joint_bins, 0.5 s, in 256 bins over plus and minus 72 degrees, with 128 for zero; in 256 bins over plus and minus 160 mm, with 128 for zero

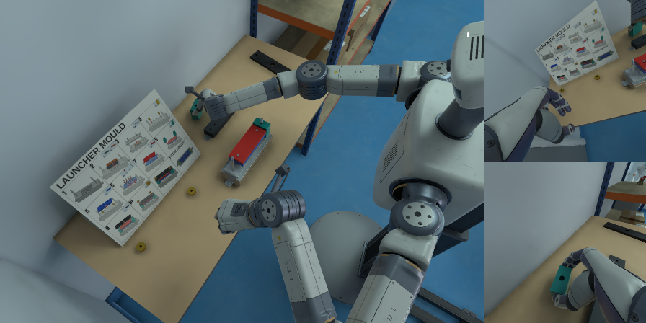R joints 77 -2 -96 30 37 -73 144, 803 -127 54, 57 6 -82, 11 -99 0, 53, tips 14 12 125, 23 79 126, 7 79 126, -10 41 58, -21 40 53. L joints 73 81 -56 133 69 -84 55, 450 320 243, -1 0 -100, -100 -9 1, 23, tips 14 -28 125, 24 -65 125, 6 -66 126, -10 -40 66, -22 -39 60. Torso joints 666. Base. Camera 324 591 1045, 19 -48 -86, -93 -37 0

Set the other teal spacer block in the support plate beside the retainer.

136 143 132 166 128 113 128 101 128 128 128 128 128 128 128 128 128 127 130 126 128 129 127 128 128 128 128 128 128 128 61 128 128 128 128 128 128 128 128 128 128 128 128 128 128 128 128 128 128 128
